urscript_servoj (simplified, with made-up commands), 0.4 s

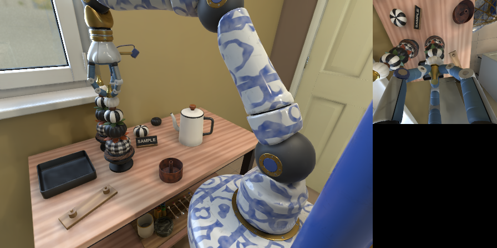R joints 0 32 37 66 -18 87 -107, 542 194 1064, 0 1 -100, -77 64 1, 18, tips 0 -17 145, 15 8 145, -14 9 145. Torso joints 468. Base. Camera -50 359 1258, 68 -56 -47, -62 -78 4
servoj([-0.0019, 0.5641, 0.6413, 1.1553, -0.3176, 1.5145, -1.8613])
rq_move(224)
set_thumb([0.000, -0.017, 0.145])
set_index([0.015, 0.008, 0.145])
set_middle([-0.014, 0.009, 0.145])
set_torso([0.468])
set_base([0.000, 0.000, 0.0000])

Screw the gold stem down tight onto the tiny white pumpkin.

servoj([-0.1016, 0.5365, 0.4635, 1.1555, -0.2253, 1.4976, -1.0501])
rq_move(250)
set_thumb([0.000, -0.003, 0.139])
set_index([-0.003, -0.002, 0.135])
set_middle([0.003, -0.002, 0.135])
set_base([0.000, 0.000, -0.0001])
